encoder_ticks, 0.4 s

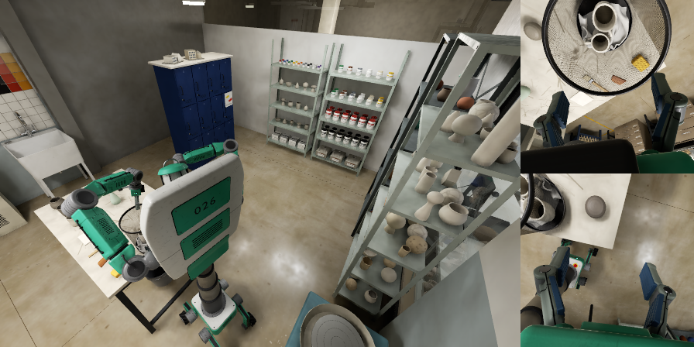R joints 127 40 70 115 -76 -76 61, 474 -189 419, 26 5 -97, 17 -98 0, 87. L joints 134 10 54 92 -54 -77 -48, 501 99 412, 7 19 -98, -94 34 0, 99. Torso joints 484. Base. Camera -672 277 1397, 51 -60 -62, -74 -67 3
3490,2499,2845,3357,1180,1187,2746,87,3567,2160,2666,3093,1430,1171,1501,99,484,0,0,2048

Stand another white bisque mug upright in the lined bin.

3490,2498,2846,3357,1180,1187,2747,87,3567,2161,2665,3093,1430,1172,1501,99,484,0,0,2048
